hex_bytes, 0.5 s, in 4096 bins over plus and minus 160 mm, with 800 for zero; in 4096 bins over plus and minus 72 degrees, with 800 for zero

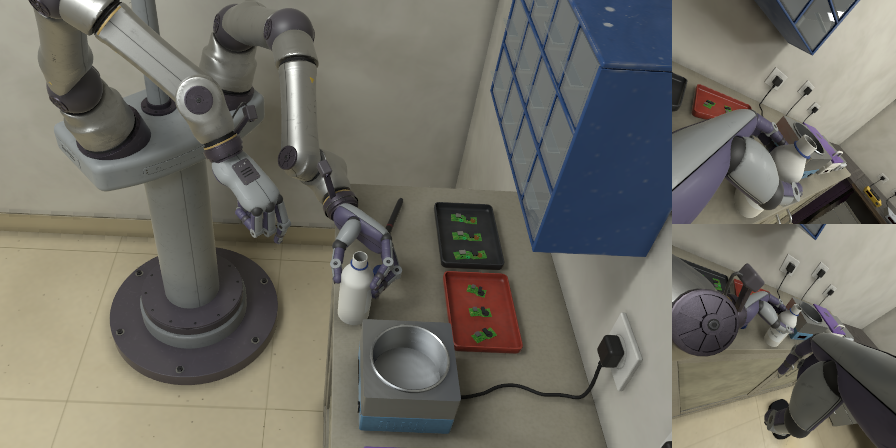R -89 844 841, 0 100 0, 72 0 -69, 30, tips 17 16 136, 26 87 138, 6 37 99, -11 31 88. L 80 858 743, -24 23 -94, -97 -1 24, 47, tips 17 -20 137, 25 -82 138, 5 -85 137, -15 -85 133. Camera 952, 4 70 71, 100 -5 0

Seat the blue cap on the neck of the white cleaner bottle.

801800800800800800B8980080080080080080080080080080080080091F80F7667F97FF802B438007EE7F97F98157F88008107FD800800800
